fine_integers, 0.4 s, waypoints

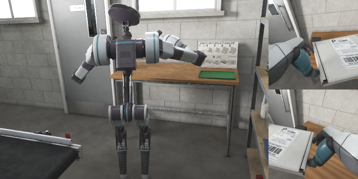R 697 -147 1055, 6 41 -91, 100 -10 2, 74, tips 20 11 153, 30 105 155, 6 105 154. L 698 150 1053, 5 -41 -91, -100 -9 -1, 74, tips 20 -11 153, 30 -106 154, 6 -106 154. Base. Camera -1750 -162 1519, 94 7 -33, 5 -100 -5
69737,-14749,105523,-20933,-19114,-4724,7387,1966,1108,15331,2995,10528,15514,580,10542,15447,69787,14992,105346,20873,-19028,4611,7434,1985,-1086,15326,2997,-10567,15447,579,-10554,15432,0,0,0

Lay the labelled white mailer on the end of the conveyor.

69637,-13827,105374,-20962,-18828,-4855,7711,4165,907,15231,3192,10637,15493,584,10535,15449,69718,14048,105228,20951,-18805,4809,7332,3985,-1086,15226,3263,-10450,15460,583,-10571,15435,74,-246,259
